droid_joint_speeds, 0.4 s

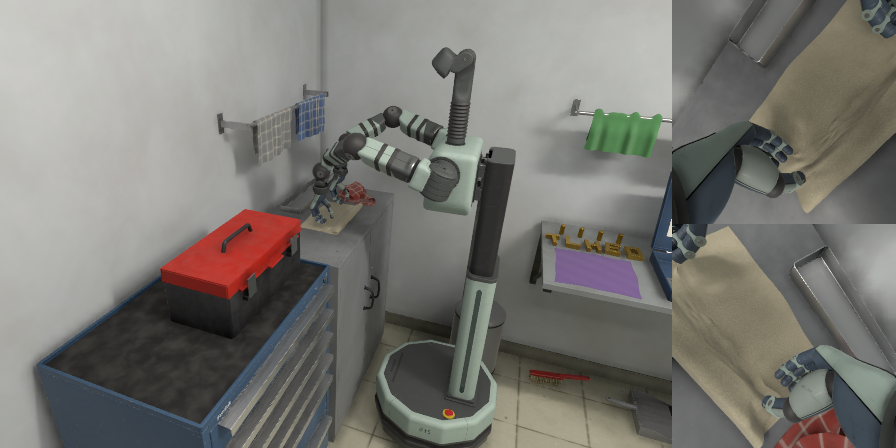R joints 110 20 48 78 57 -23 -31, 517 -173 946, -58 0 -82, 82 1 -58, 25, tips 13 21 104, 18 58 106, 3 58 105, -10 58 102. L joints 109 -3 46 68 53 -31 -15, 516 28 946, -58 0 -82, -82 0 58, 24, tips 13 -21 105, 17 -58 105, 3 -58 105, -11 -58 102. Torso joints 797. Base. Camera -88 1589 1734, 31 -85 -44, -94 -35 2

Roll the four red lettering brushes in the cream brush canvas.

[0.07, -0.03, -0.01, -0.06, 0.05, -0.10, -0.04, 0.69, 0.000, 0.000, 0.000, 0.000, 0.000, 0.000, 0.000, 0.000, 0.000, 0.000, 0.000, 0.000, 0.07, -0.03, -0.02, -0.08, 0.03, -0.12, -0.04, 0.70, 0.000, 0.000, 0.000, 0.000, 0.000, 0.000, 0.000, 0.000, 0.000, 0.000, 0.000, 0.000, 0.000, 0.000, 0.000, 0.000]
